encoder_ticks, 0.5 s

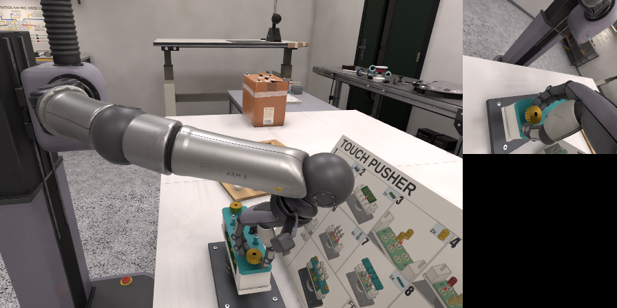R joints 100 62 65 41 -54 -114 -144, 419 -460 866, 0 0 -100, -57 82 0, 32, tips 13 17 104, 20 61 105, 6 62 105, -9 34 56. Torso joints 682. Base. Camera 300 -837 1220, 18 90 -39, 98 -19 2
3185,2748,2791,2512,1434,749,404,32,13,17,104,20,61,105,6,62,105,-9,34,56,682,0,0,2048

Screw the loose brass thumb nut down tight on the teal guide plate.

3184,2747,2791,2509,1433,749,404,19,13,23,104,20,55,105,6,54,105,-9,34,55,682,0,0,2048
